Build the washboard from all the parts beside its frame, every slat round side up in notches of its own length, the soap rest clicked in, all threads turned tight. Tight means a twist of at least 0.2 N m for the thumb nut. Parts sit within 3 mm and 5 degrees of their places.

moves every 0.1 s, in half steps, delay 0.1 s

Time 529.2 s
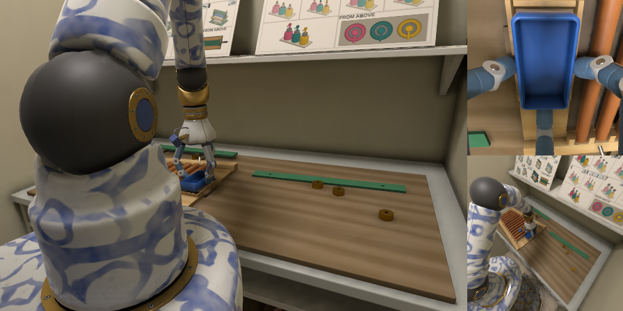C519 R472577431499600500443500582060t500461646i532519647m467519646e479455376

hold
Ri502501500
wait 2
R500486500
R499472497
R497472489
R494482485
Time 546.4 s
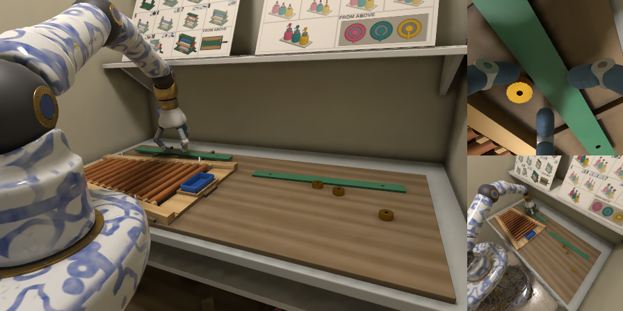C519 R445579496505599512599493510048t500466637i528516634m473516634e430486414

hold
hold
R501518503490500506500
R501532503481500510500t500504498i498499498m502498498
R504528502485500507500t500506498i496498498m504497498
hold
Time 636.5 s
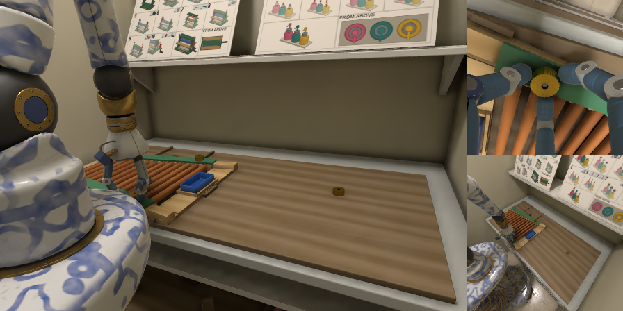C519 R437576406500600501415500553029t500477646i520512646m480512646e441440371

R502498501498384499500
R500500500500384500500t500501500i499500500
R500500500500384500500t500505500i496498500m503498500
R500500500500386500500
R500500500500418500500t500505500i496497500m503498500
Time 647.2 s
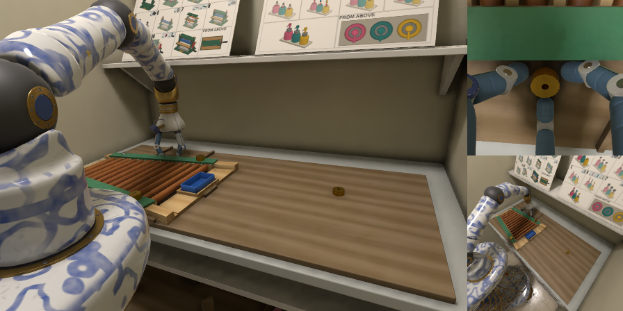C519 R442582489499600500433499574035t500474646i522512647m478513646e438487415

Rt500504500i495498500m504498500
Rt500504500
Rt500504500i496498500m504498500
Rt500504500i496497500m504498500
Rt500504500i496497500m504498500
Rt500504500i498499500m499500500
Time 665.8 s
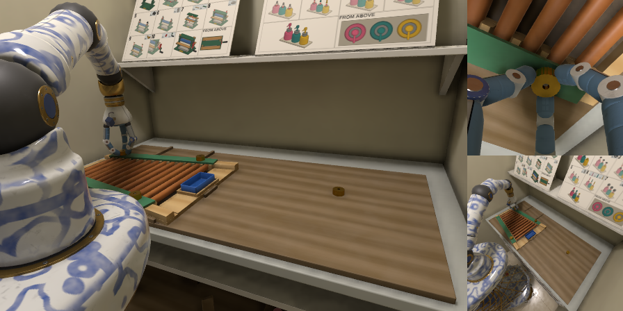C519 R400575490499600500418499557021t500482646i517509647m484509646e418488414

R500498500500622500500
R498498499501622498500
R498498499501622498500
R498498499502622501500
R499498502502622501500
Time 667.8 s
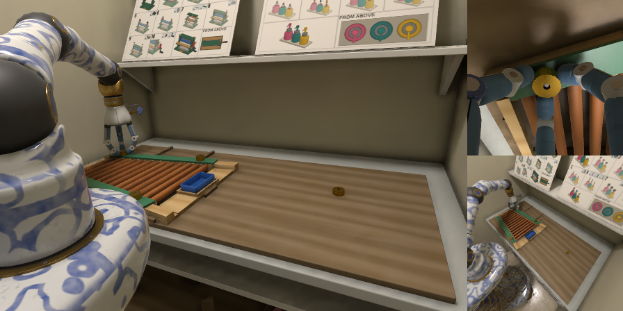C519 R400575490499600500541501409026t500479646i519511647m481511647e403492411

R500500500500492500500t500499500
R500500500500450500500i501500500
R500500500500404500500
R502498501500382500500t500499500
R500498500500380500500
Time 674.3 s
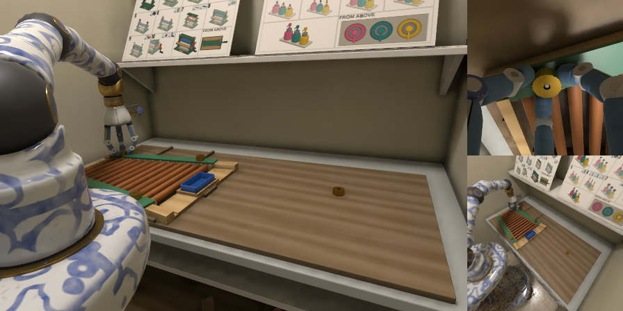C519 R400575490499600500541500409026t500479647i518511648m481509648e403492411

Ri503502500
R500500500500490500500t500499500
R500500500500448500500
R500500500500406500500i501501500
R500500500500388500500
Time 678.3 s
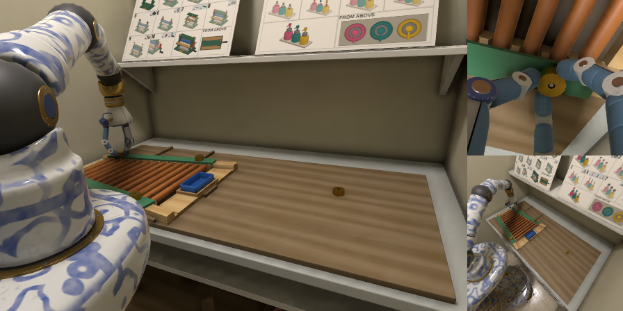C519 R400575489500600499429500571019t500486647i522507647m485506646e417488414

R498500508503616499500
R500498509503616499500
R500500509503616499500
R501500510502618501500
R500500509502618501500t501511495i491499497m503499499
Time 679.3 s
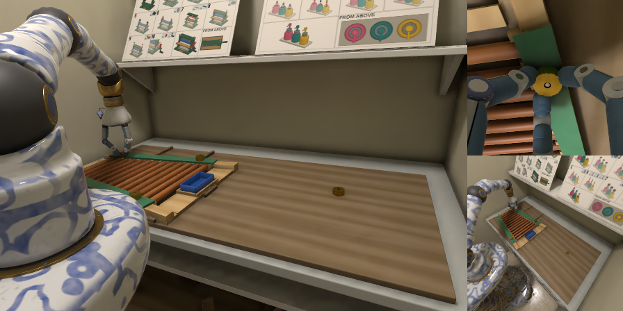C519 R399575489499600499597501526020t500484647i518512646m484507646e408490412

hold
hold
R503500506502504501500
R503500506502526501500t500516493i492491496m508493496
R503502506501548498500t500518491i488489494m511491494
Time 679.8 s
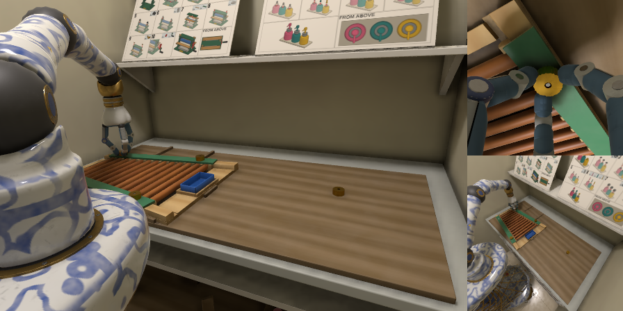C519 R399575489499600500600501508020t500484647i518511646m485507646e407490412

R502502505501558498500i488488493m511490494
R503500504500556500500
R501500503500536500500i486488492
hold
hold
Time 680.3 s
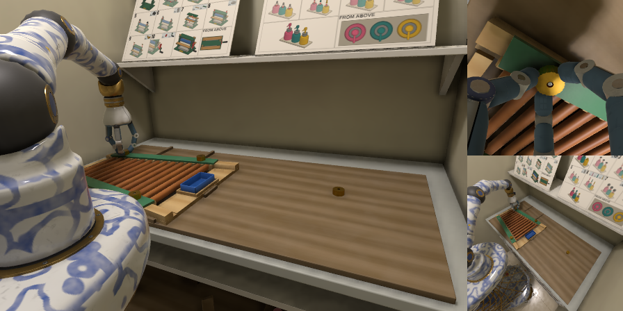C519 R400576490499600500596501471019t500486647i520510646m486506646e406491412

R500502500500500500500m508490494
R500502500500506500500t501519489i482487490m511488492
R500500500500534500500t501521488i479486488m514487490
R500502500500558500500t501521488i478486487m514486490
R502502501500546500500t501520489i476486487m513493493
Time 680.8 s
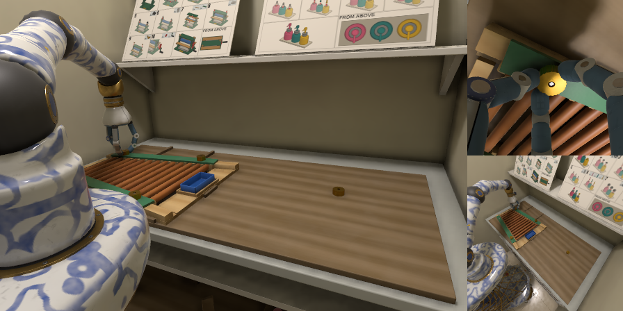C519 R399576490499600500590501457016t500488646i522509647m488499643e405491412

R504500500t501519489m508500497
Rt501519489m508502498
hold
Rt501514492i479491491m506501498
Rt500505498i492497498m502500499
Rt500499500i501500500m499500500
Rt500499500
Rt500499499i501501500m498501500
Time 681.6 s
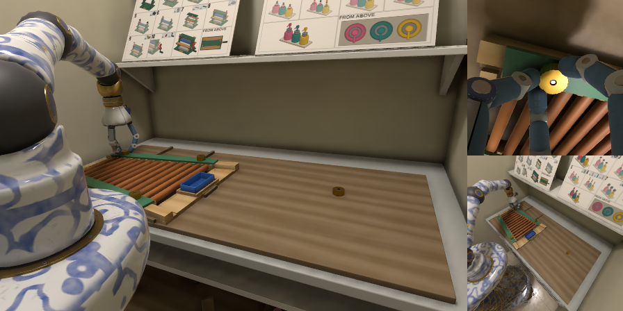C519 R399576490499600500583501444020t500485647i526508647m488498643e405492412

Rt500499499i501502500m498502500
Rt500494499i504505500m494506501
Rt500489499i506508500m489511502
Rt500488500i506509500m491513503
Rt500494500i504509500m495509502
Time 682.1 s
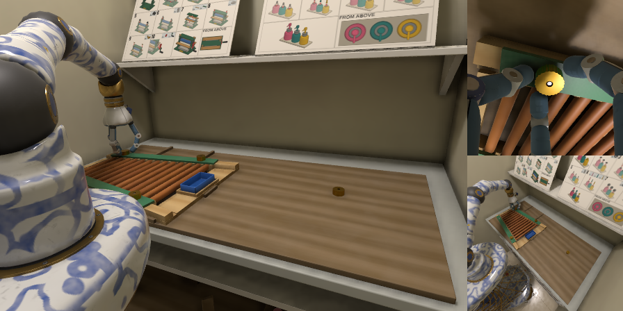C519 R400576490499600500583501444033t500477646i529512646m480505644e405492412

Ri500504500
Rt500501501i496499500m500502501
Ri495496500
Ri494496500
Rt500505498i493496498m507497497
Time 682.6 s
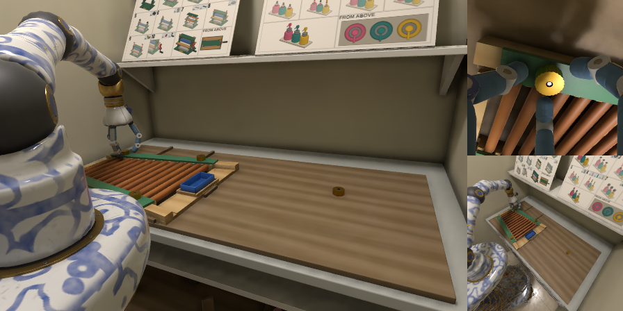C519 R400576490499600500583501444041t500474647i529516647m477512647e405492412

R500500500500494500500
R501500498500462500500
R501498498500426500500t500504499i495498499m504498499
R500498500500408500500t500496502i499500502m494503503
R500500500500404500500
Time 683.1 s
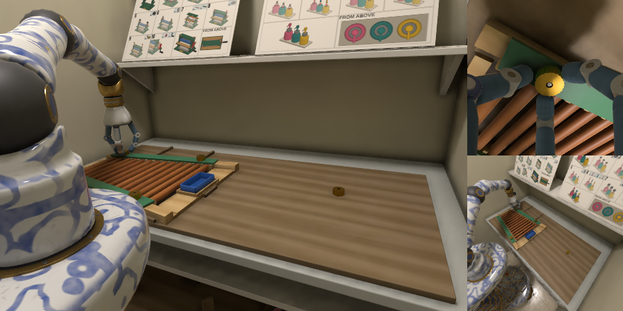C519 R400576490499600500597501477027t500479645i522513645m484509644e406491412

R500500500500404500500
R501498498500404500500
R500498500500418500500m499501500
R500500500500456500500
hold
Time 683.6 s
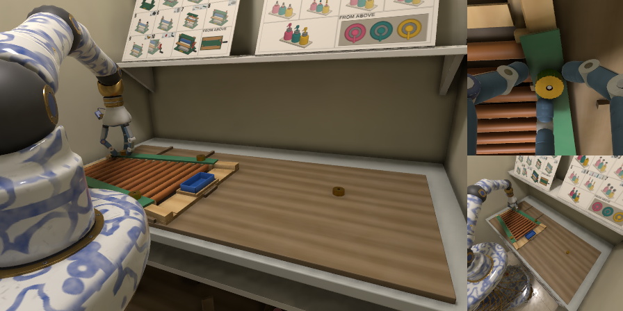C519 R400576490500600501584500555036t500474647i523513647m478513647e409489412

hold
R500500500500500500500
R504498502
R507498504499494502500
R505498503499462502500
R502500501500426500500t500503500i497498500m502499500
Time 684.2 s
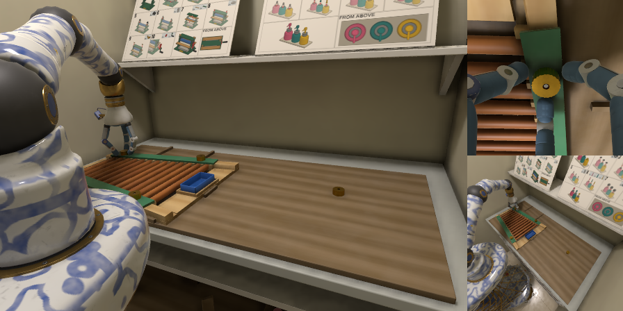C519 R401576490499600500576501565036t500474647i523513647m478513647e411490413

R500498500500410500500t500506500i495497500m504497500
R500500500500412500500
R500500500500444500500t500506500i495497500m504497500
R500500500500478500500t500506500i495497500m504498500
Rt500501500i495497500m505498500
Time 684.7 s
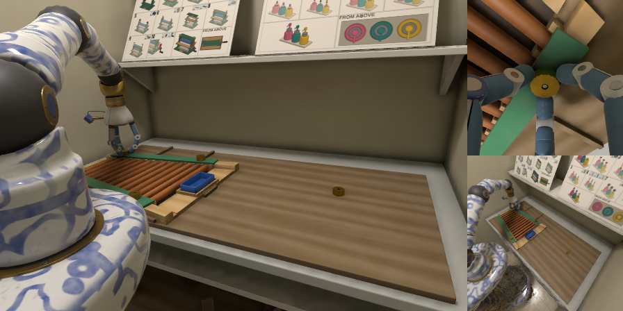C519 R401575490499600500528500596023t500481647i517510647m482510647e413489413

Ri497498499m501500500
Rt500506497i495497497m505498497
R501500498500506500500t500510496i491495495m508495496
R501500498500534500500m509495496
R502500501500564500500m508495496
R502500501500578500500i490496495m507494496
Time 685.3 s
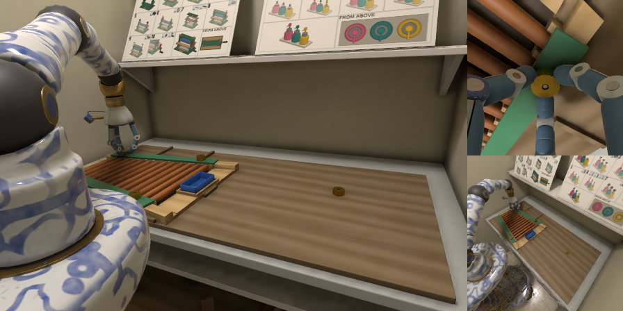C519 R401576490499600500544500590021t500482647i517507647m484511646e412490413

R500500500500582500500i489499496m506492497
R500498500500582500500i487502496m504490497
R502498501500578500500i487504496m503487496
R503500499500550500500
hold
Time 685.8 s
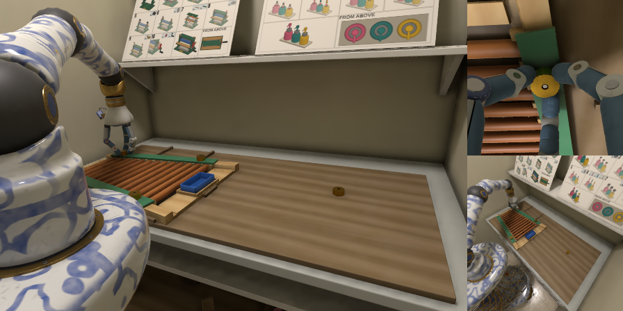C519 R401576490499600500591501540021t500481647i516508647m487514646e410490413

hold
hold
R500500500500528500500t500510496i487498495m506491496
R500500500500552500500t500514493i482495491m512489492
R500500500500540500500t500515493i480495491m513488492
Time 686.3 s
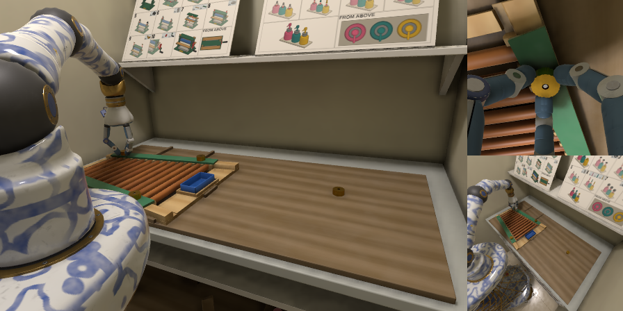C519 R401576490499600500595501531020t500482647i516508647m483508646e410490413

Rm514487491
Ri480498491m513486491
hold
R501500498500506500500t500515492i477497488m516484489
R501500498500530500500t500518491i474495486m519482487
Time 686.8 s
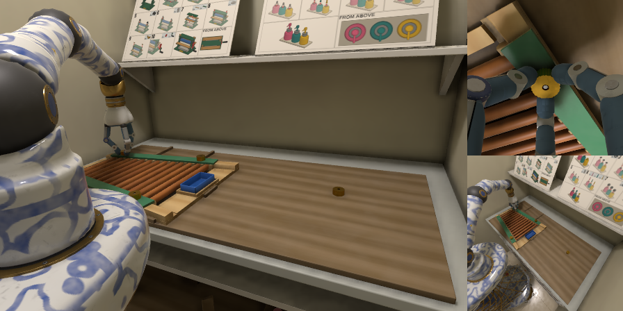C519 R400576490499600500599501514019t500483646i516506646m484510646e409491413

R501500498500550500500i473495486
R501500498500538500500i473496486m519482486
R501500498500516500500m518481486
Ri472498485m518480486
hold
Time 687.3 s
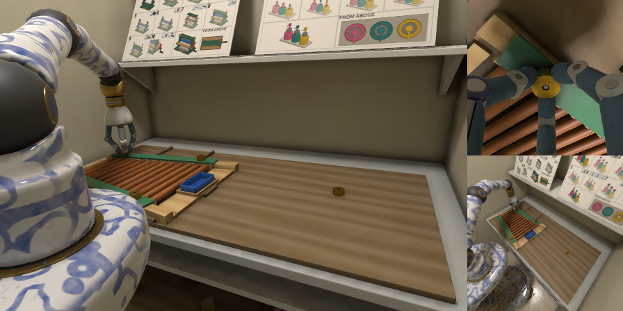C519 R400576490499600500599501490019t500484646i517505646m485511646e408491412

Rt500513493i478495489m515488490
Rt500505498i492499497m505494497
Rt500499500i501500500m499500500
Rt500499500i501501500
Rt500499500i501502500m498501500
Rt500498500i501502500m498501500
Rt500494500i504505500m494502500
Rt500492500i504507500
Rt500492499i503506500m496501500
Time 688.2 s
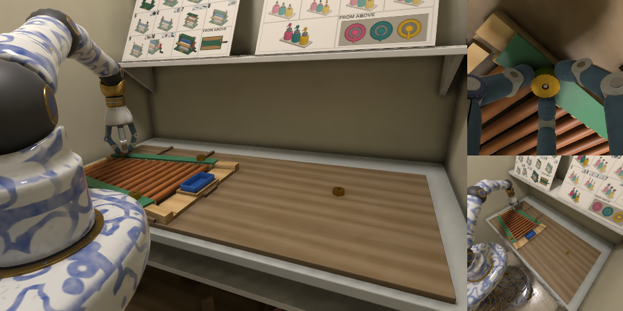C519 R401576490499600500599501489029t500478647i521508646m481513646e408491412

Rt500494499i501504500
Rt500498500m499499500
Rt500501501
Rt500502501
hold
Rt500502500
Rt500503500i498499500m501499501
R502498501500492500500t500505500i496498500m503498501
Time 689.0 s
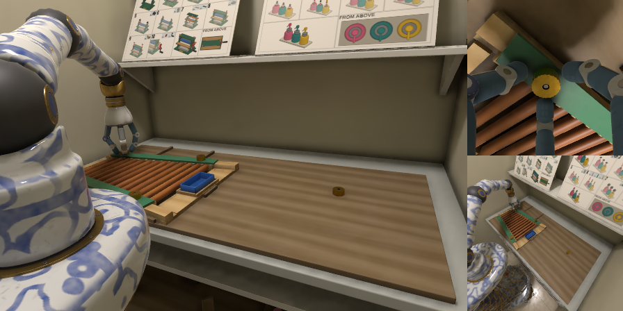C519 R401576490499600500599501489036t500473647i523513646m478513646e408491412

R502498501500484500500t500505500m504498500
R500498500500486500500t500505500i496498500m505498500
Rt500505500i496498500m505497500
Rt500505500i496498500m504498500
Rt500501500i496498500m505497500
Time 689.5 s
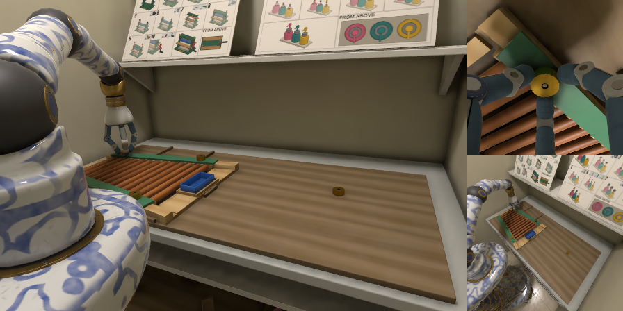C519 R401575490499600500600501497025t500480647i518511647m482510647e409490412

R500500500500508500500t500503499i497498499m504498498
R500500500500544500500t500506497i493496496m508495496
R500502500498576499500t500508496i492495495m509495494
R500500500498560499500i492497496m508493495
R499500502500526500500m506491496
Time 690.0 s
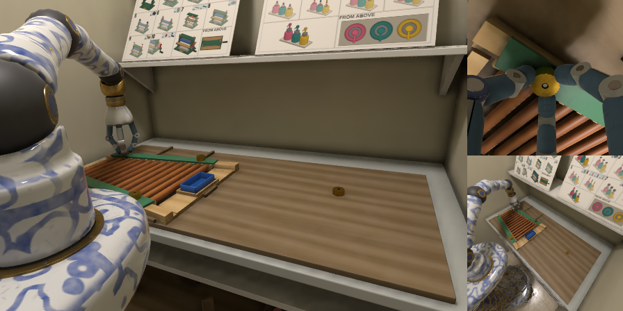C519 R401576490499600500595501469021t500482647i517508646m486512647e408491412

Ri491499497m504489497
Ri490500497m504488497
R502498501500502500500t500508497i488499496m505486495
R502500501500522500500t500512494i483496492m511483491
R502500501500538500500i482495491m514488490
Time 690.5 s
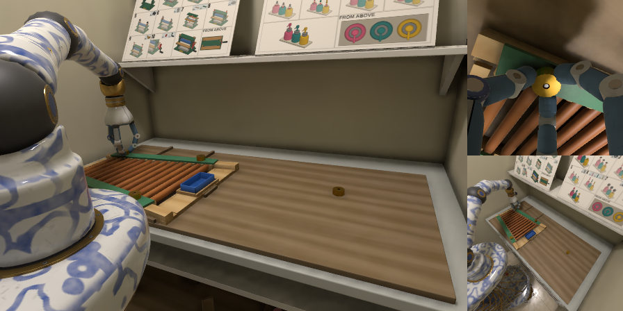C519 R400576490499600500591501458021t500482646i518508646m484509647e407492412

R502500501500530500500i481496491m515491491
Rm514491492
hold
hold
R503500499500528500500t500515492i475495487m518487488
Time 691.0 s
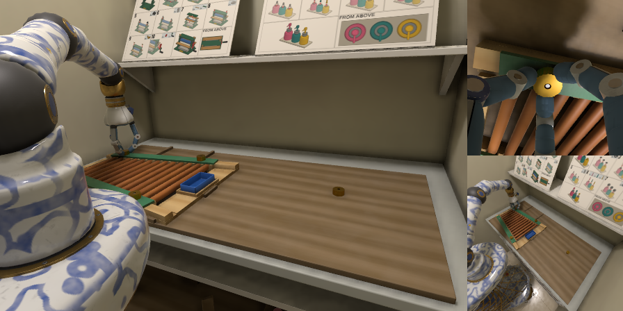C519 R400576490499600500581501442019t500483646i518507646m485508646e407492412

R503500499500552500500t500516492i474495486m519486487
R503500499500540500500i473496487
R501500498501516498500i473499487m519483486
hold
Ri472501487m518481486
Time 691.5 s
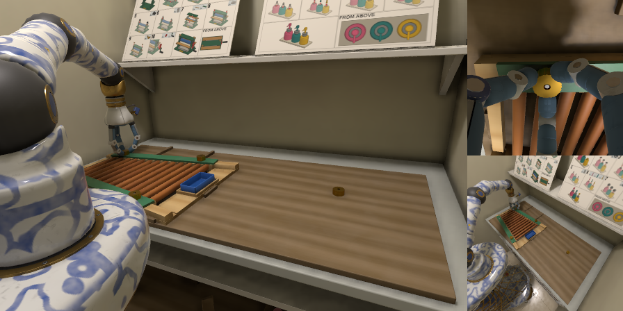C519 R400576491499600500564501423019t500484645i518504645m486511646e406492412

R503500499500506500500t501518490i469500484m521479483
R503500499500528500500t501521488i465498480m525477479
R503500499500548500500t501522488m526476478
R501500498500540500500i464499479m526475477
Rt501521488i464500479m524473478
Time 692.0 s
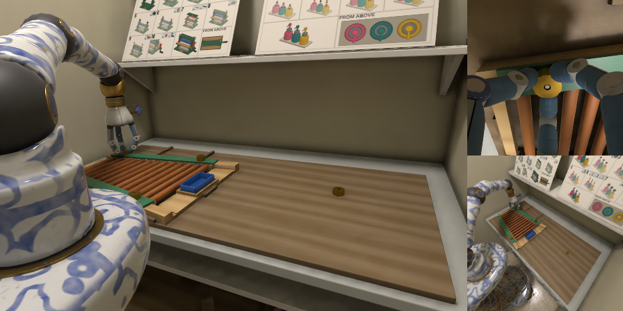C519 R400576491499600500546501411018t500485645i518503645m487513646e405493412

Rt501520488i463502479m523471478
hold
Rt501516492i470500485m521478483
Rt500505497i491499496m507492496
Rt500499500i501500500m500500501
Rt500499500i501501500m499500500
Rt500499500i501502500m498501500
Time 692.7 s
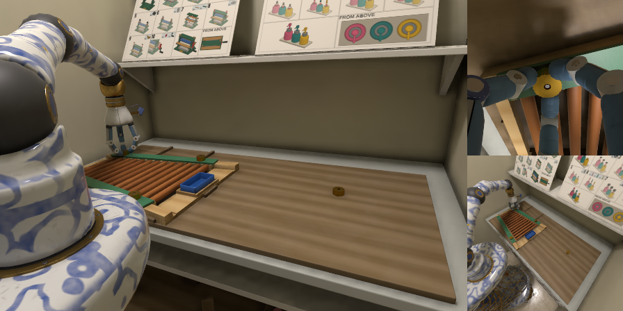C519 R400576491499600500543501410021t500483646i520501645m487514646e405493412

Rt500499500i501503500m498501500
Rt500495500i503506501m494502500
Rt500493500i503508501m493500500
Rt500491500i502507501m494499500
Rt500495501i501505501
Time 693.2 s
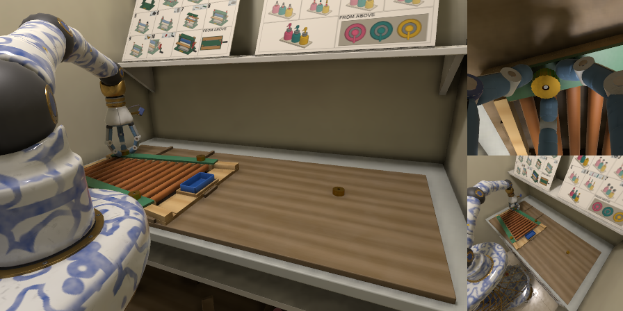C519 R401576490499600500543501410032t500477646i522508646m480515646e405493412

Ri500505501m498499500
Rt500501500i500505501m499499500
Rt500501500
Ri501503501
hold
R504494497500498500500
R519468490500490500500
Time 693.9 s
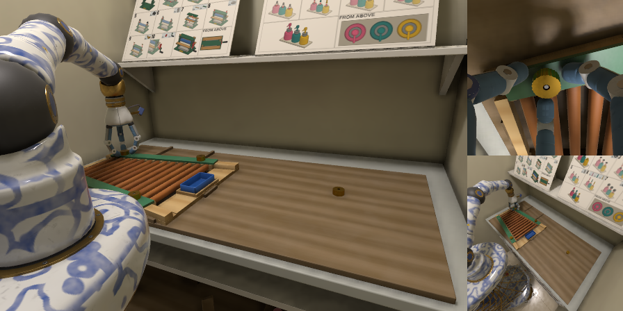C519 R401576490499600500543501410036t500474646i522514646m478513646e405493412

R540440481500480500500i501500500
R575436463500464500500i500498500e517420473
R603448449500448500500
R617462441498438499500
R623472437498436499500
